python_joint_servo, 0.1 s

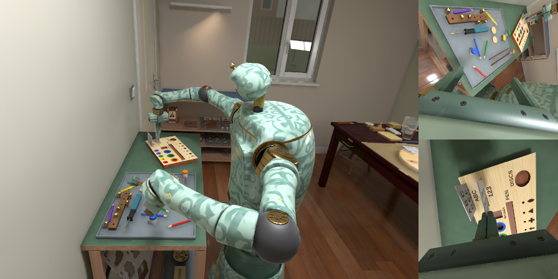R joints 113 66 -120 62 -105 93 -146, 500 -581 117, 0 -1 -100, -93 -37 0, 0. L joints 115 74 -107 119 148 -65 14, 419 202 219, 3 -72 -69, -58 -57 58, 105. Torso joints 299. Base. Camera 367 873 735, -11 -90 -41, -99 10 6
right.servo_j([1.975, 1.159, -2.097, 1.089, -1.834, 1.623, -2.548])
right.gripper.move(0.000)
left.servo_j([2.004, 1.288, -1.872, 2.077, 2.576, -1.126, 0.243])
left.gripper.move(0.105)
torso.move(0.299)
base.move(0.000, 0.000, 0.000)

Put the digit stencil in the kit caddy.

right.servo_j([1.952, 1.149, -2.093, 1.061, -1.817, 1.607, -2.599])
left.servo_j([2.026, 1.345, -1.850, 1.996, 2.619, -1.342, 0.197])
